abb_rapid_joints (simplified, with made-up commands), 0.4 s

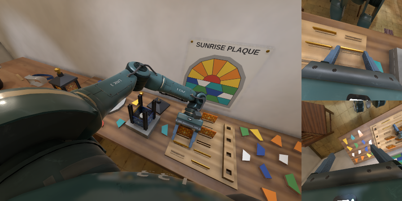R joints -14 131 35 104 -47 94 -147, 372 -304 393, 0 0 -100, 0 100 0, 110. L joints 81 21 -112 67 -50 91 -129, 390 109 27, -71 -14 -69, -21 98 2, 70. Torso joints 407. Base. Head 39 42. Camera 94 52 521, 57 46 -67, 63 -78 0
T_ROB_R: MoveAbsJ [-13.5,131.1,35.4,103.7,-47.3,94.3,-146.7], v10, fine, tool0;
T_ROB_R: g_MoveTo 110.0;
T_ROB_L: MoveAbsJ [80.5,20.8,-112.1,66.8,-50.3,91.4,-128.9], v10, fine, tool0;
T_ROB_L: g_MoveTo 69.9;
Set_torso [407.1];
Set_base [0.0,0.0,0.0];
Set_head [39.1,42.5];

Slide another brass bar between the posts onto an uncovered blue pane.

T_ROB_L: MoveAbsJ [80.6,20.9,-111.9,66.9,-50.2,91.6,-128.9], v10, fine, tool0;
T_ROB_L: g_MoveTo 66.5;
Set_base [0.1,-0.2,0.0];
